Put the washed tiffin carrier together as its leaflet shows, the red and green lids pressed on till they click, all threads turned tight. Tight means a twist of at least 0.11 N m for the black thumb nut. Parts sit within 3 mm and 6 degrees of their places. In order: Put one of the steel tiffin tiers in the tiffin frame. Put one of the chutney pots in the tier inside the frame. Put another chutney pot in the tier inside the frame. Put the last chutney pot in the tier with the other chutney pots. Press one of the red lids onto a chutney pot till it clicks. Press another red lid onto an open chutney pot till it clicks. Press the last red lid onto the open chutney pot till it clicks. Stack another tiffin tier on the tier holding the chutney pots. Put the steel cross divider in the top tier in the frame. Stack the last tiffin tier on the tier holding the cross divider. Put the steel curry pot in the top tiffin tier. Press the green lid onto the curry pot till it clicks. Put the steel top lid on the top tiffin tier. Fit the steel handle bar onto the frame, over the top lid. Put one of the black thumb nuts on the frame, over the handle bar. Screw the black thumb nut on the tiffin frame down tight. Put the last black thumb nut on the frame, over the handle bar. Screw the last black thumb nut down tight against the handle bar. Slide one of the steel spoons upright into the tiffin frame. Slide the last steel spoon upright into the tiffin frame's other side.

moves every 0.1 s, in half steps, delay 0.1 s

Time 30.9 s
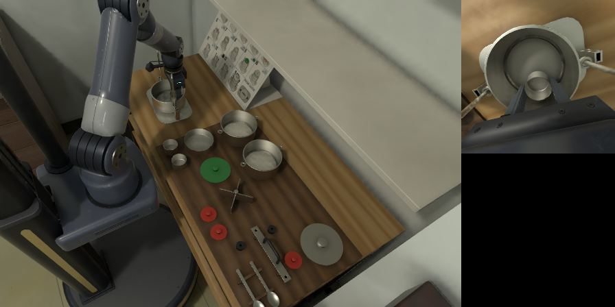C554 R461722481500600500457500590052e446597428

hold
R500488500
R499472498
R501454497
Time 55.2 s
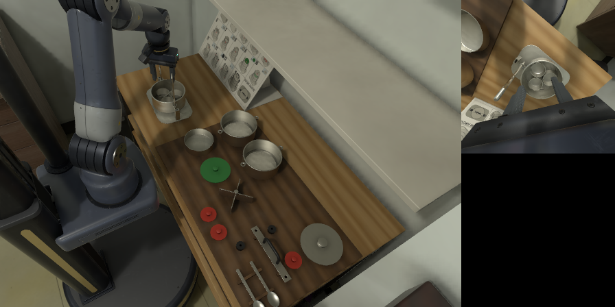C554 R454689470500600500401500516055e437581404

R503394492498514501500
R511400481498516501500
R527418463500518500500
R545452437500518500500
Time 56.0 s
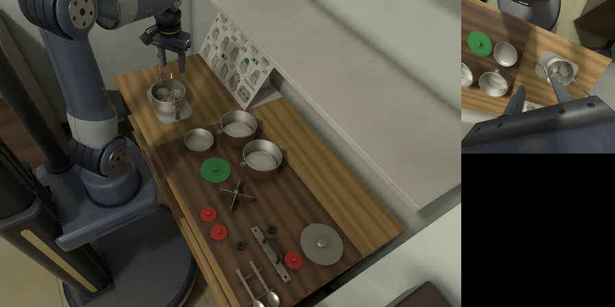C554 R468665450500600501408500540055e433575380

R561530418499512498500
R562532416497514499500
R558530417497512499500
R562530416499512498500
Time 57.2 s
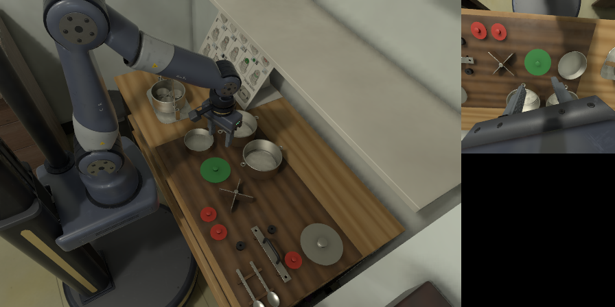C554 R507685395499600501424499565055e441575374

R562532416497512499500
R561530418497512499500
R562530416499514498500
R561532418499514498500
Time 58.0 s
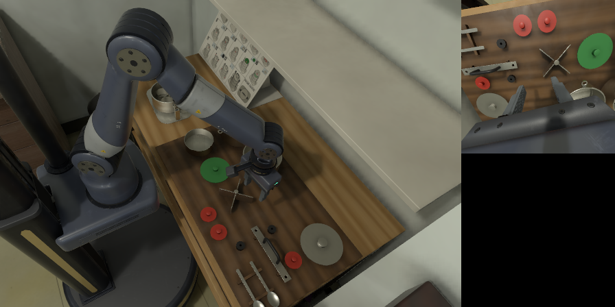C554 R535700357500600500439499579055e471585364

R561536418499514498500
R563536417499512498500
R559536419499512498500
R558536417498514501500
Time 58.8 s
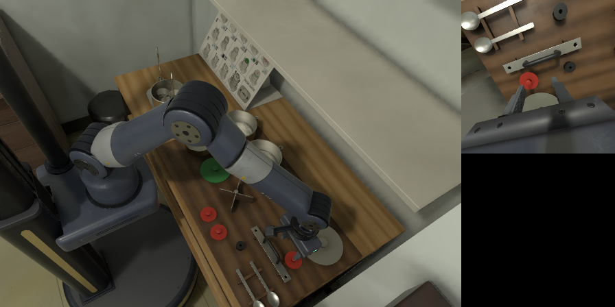C554 R558714324499600501454499589055e492604348

R516508477499504498500
R507504492
hold
R498498501
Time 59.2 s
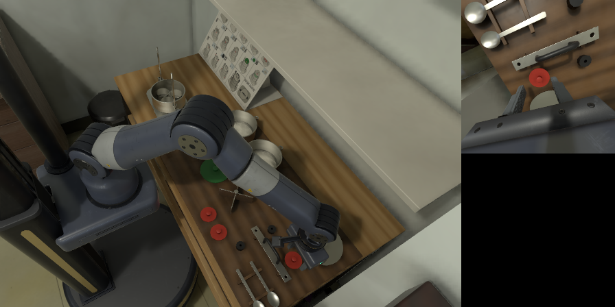C554 R562716320500600500457500590055e495610344

hold
hold
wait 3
R497500504
hold
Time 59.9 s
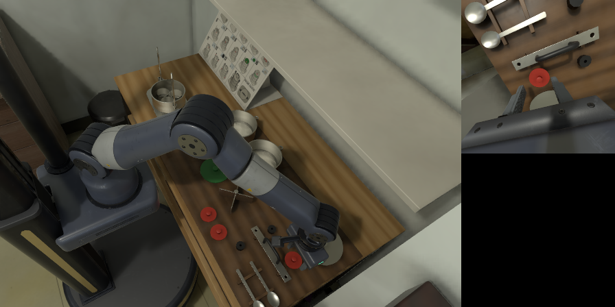C554 R562716320500600500457500590055e495609344

hold
R498498501
hold
R498500501500500500476
R498508501
R496518502
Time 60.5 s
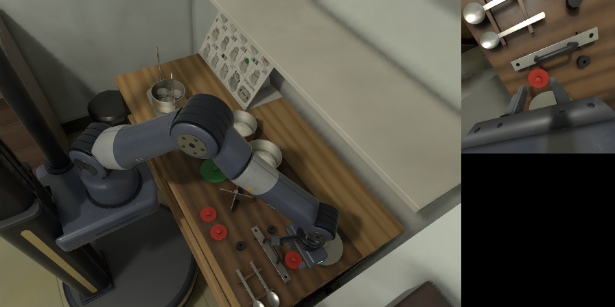C554 R561717321500600500457500590045e495609345

R496524502
R498524501
R498520501
R498516501
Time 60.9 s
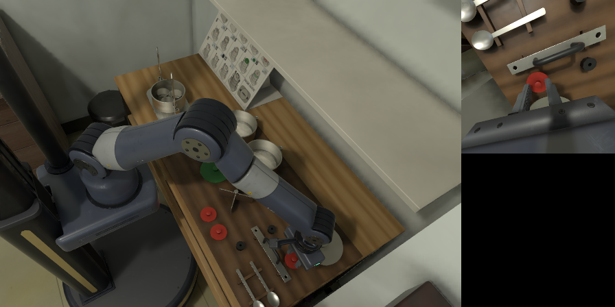C554 R561722321500600500457500590031e497611344

R500510500
hold
hold
hold
R498498501500500500469
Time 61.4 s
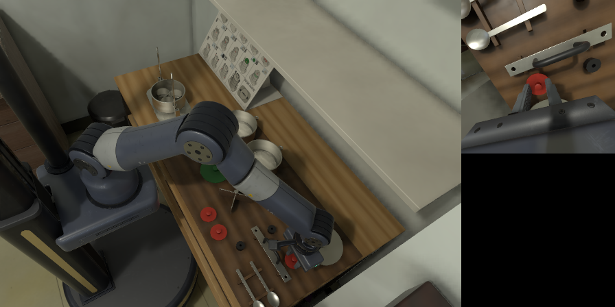C554 R561724321500600500457500590031e498613344

hold
hold
hold
hold
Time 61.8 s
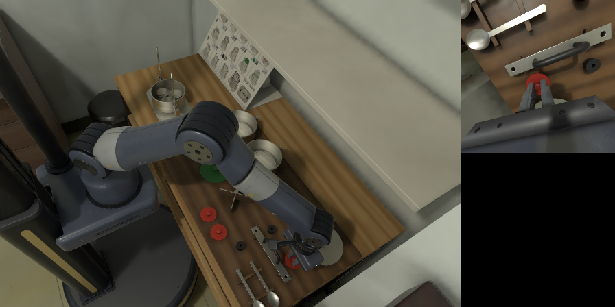C554 R561724321500600500457500590013e498613344

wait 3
R494484507
R488468517
R474462539
R458464562
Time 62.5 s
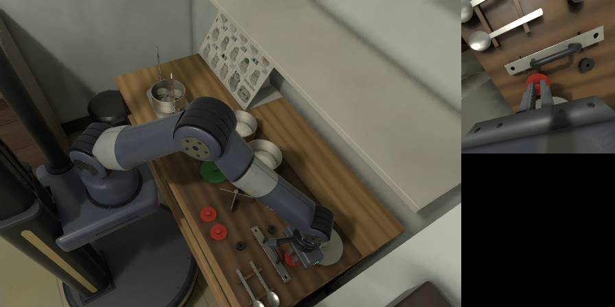C554 R560721322500600500457500590012e496610345

R450466577
R445466585
R443472586
R442474589
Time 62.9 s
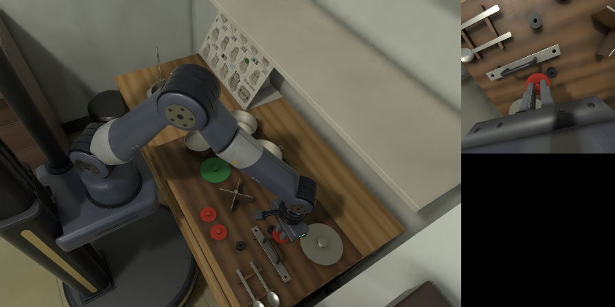C554 R550713338500600500457500590012e488598354

R444480588
R441482590
R442484589
R442484589
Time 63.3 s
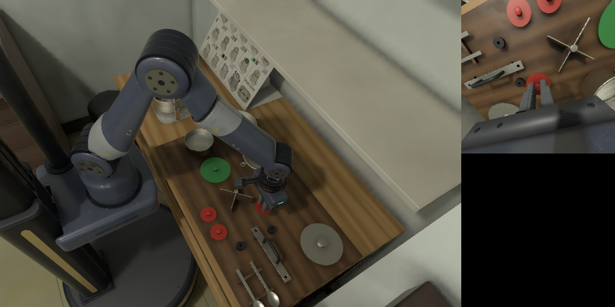C554 R536708360500600500457501590012e475587367

R444484588
R441482590
R442484589
R442484589
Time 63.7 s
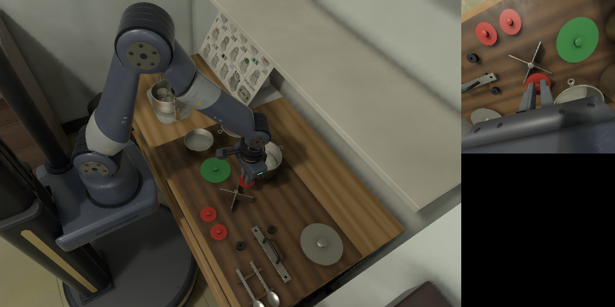C554 R524704380500600499457501590012e465582375

R442484589
R444484588
R444484588
R443484591
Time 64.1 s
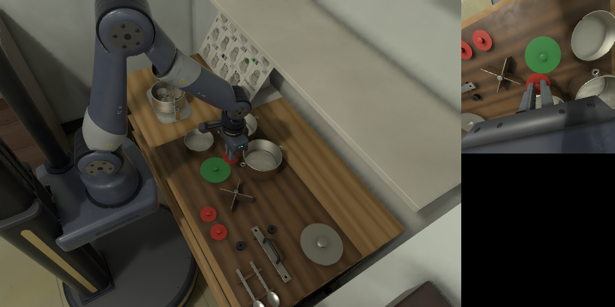C554 R511701400501600499457501590012e456579381

R443484591
R443484591
R444484588
R444482588
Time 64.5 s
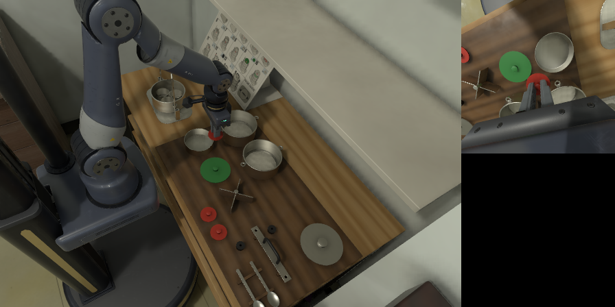C554 R499698420501600499457501590012e449578386

R445482590504500503500
R447484589
R444484588
R444482588
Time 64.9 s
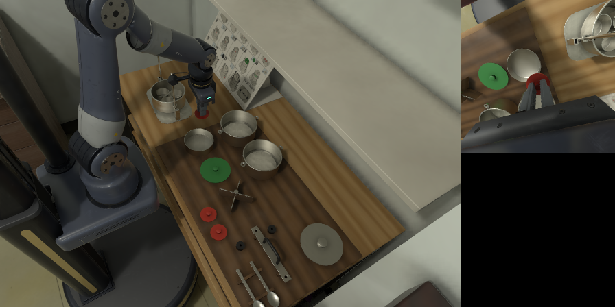C554 R488694437500600500457500590012e446578390

R443482591
R445484590
R445484590
R445486590
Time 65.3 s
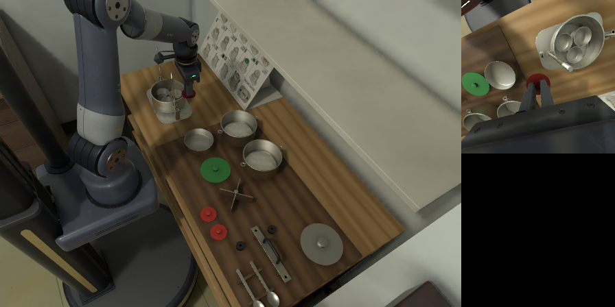C554 R475691457500600500457500590012e443580398

R446496587
R449514584
R464548559
R481576531
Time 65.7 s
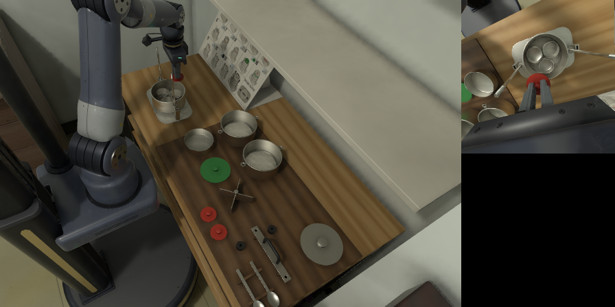C554 R463691476501600500457500590012e441584409

R493580514
R499564503
R501550497
R501538497500500500500
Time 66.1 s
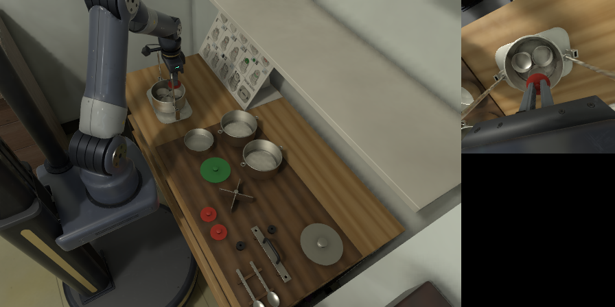C554 R461707481500600500457500590012e443591420

R501520497
hold
hold
hold
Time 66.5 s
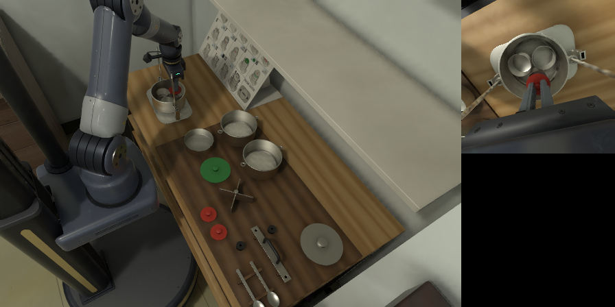C554 R461712481500600500457500590012e444593423

hold
hold
hold
R501498497
R503498496
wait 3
R499510498
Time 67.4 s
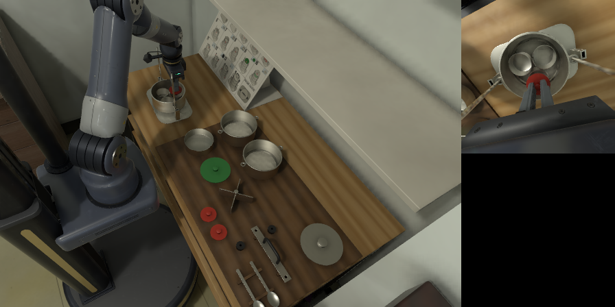C554 R461712481500600500457500590012e444593423

R500520500
R502522499
R501516497
R500514496
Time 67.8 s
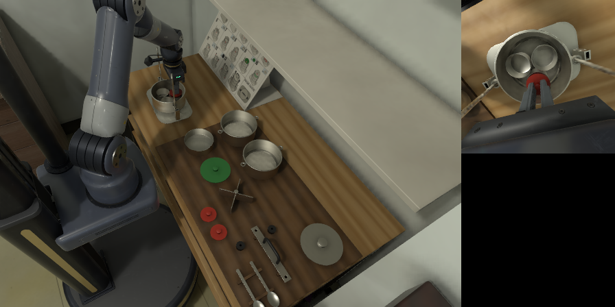C554 R461716481500600500457500590012e445595425

R499514498
R499520498
R499524498
hold
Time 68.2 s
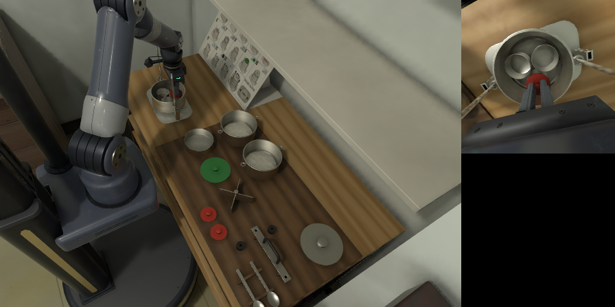C554 R461717481500600500457500590013e445595426

hold
R500516496
R500510496
R501506497
R501502497
R501500497
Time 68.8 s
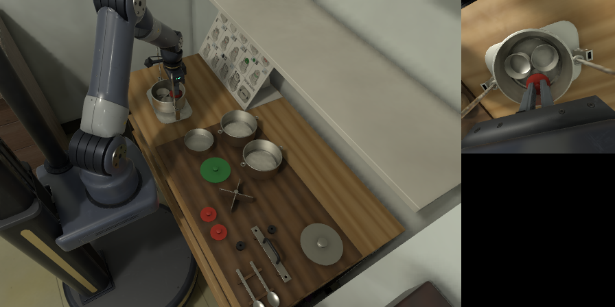C554 R461717481500600500457500590012e445595425

hold
hold
hold
R501498497
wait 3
R500498500500500500518
hold
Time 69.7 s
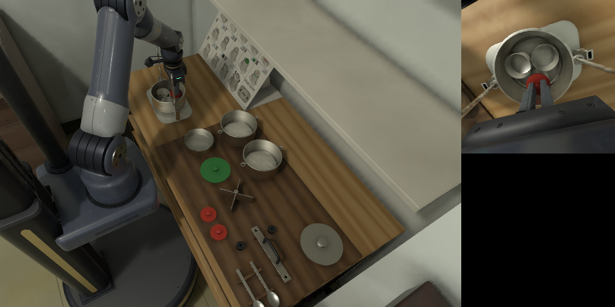C554 R461717481500600500457500590012e445595425

hold
hold
hold
hold
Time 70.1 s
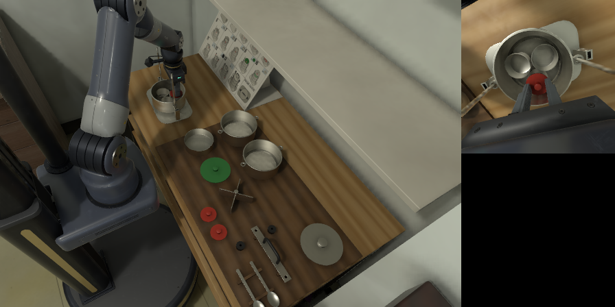C554 R461717481500600500457500590030e445595425

R498490496
R496472495
R483454488500504500500
R465440477500508500500
R447432467500512500500
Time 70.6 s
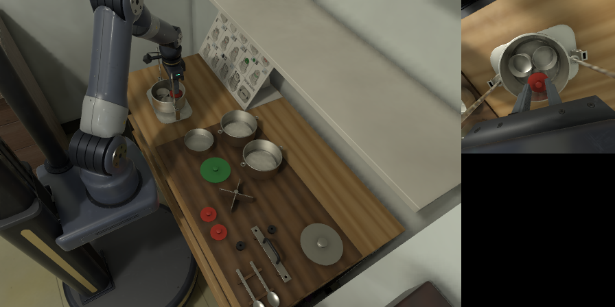C554 R460711480500600500458500591030e443592422

R437428461500516500500
R437432450500520500500
R446436437501522502500
R467450420499522503500
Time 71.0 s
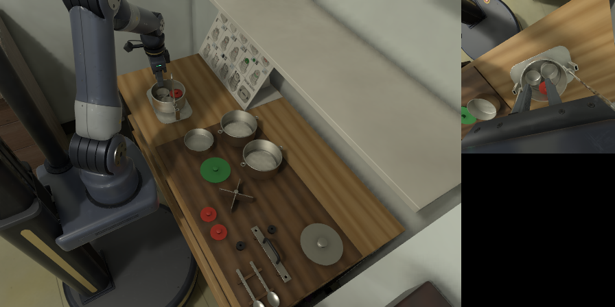C554 R447696472501600500469500595030e435582407

R496474407498522501500
R520496402498522501500
R538510402498520501500
R546518401500518500500
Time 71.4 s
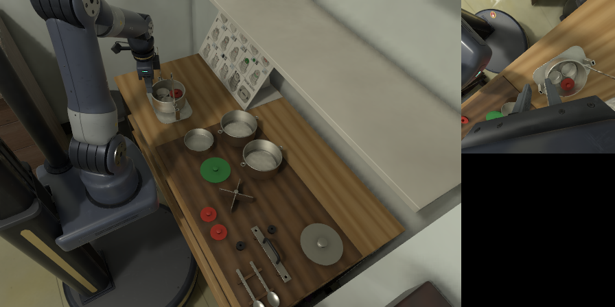C554 R445689453500600500485500599030e432576389

R548520405500516500500
R548520405500516500500
R550520404499518498500
R550520404499518498500
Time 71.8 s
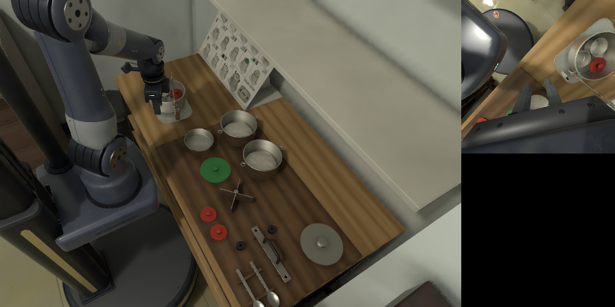C554 R456694429499600501500499600030e430574374

R549520406497516499500
R550520404497518499500
R551518405499518498500
R552518403499518498500
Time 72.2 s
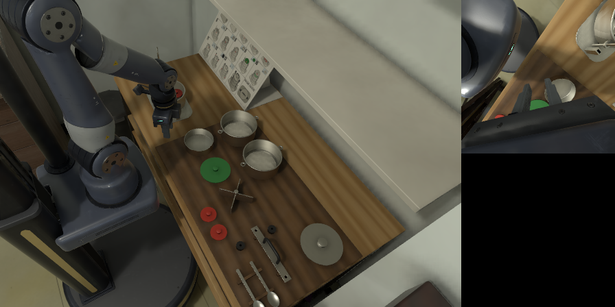C554 R465698411499600500512500599030e428574370

R552520403499516498500
R550520404497516499500
R551520407496518497500
R554522408496518497500
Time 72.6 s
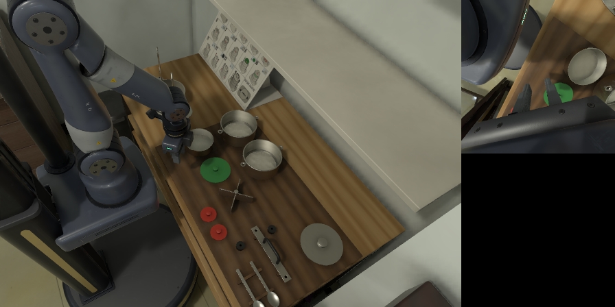C554 R475702390499600501525499597030e431574371

R556522407497516499500
R560524406497516499500
R561524409497518499500
R562526411497518499500
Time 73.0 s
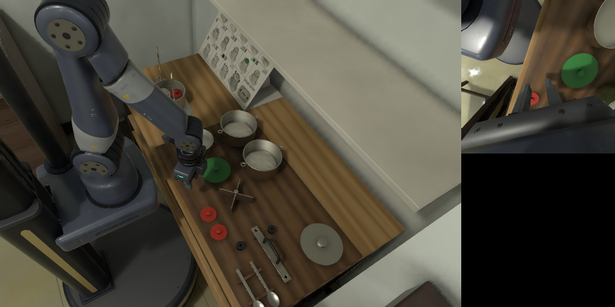C554 R487707370500600501538499592030e444575369

R564526410497516499500
R560524416497516499500
R555524423497516499500
R546520434497512499500
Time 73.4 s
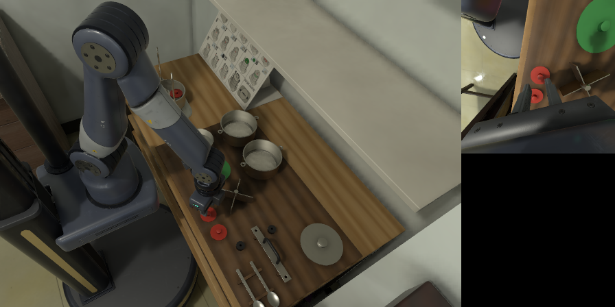C554 R500713351500600501550500587030e459580361

R532514454499508498500
R519508474
hold
R503500496498500501500
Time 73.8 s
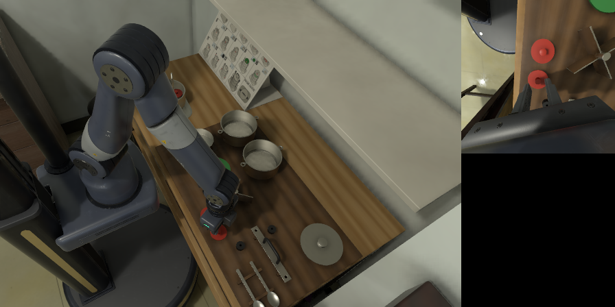C554 R507716341500600501556499583030e466584355

hold
hold
hold
hold
R499500503
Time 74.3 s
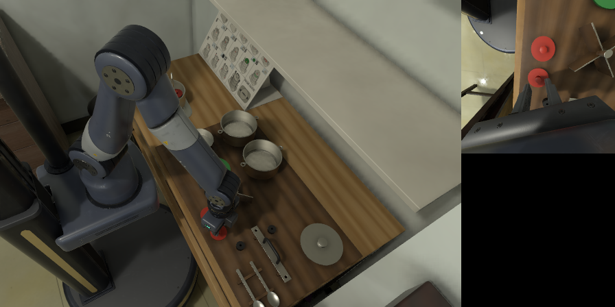C554 R507716340500600500556500583030e467584355

hold
R498500501
R498500501
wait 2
R500514500
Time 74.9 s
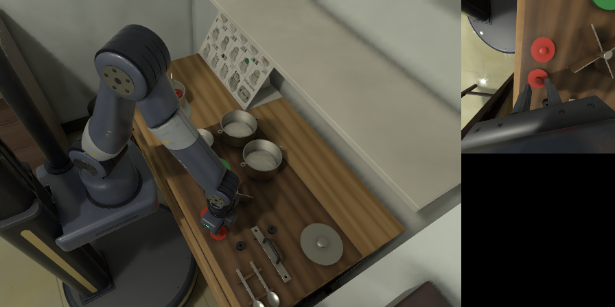C554 R507716341500600500556500583030e467584355

R498530501
R498534501
R500530500
R500518500
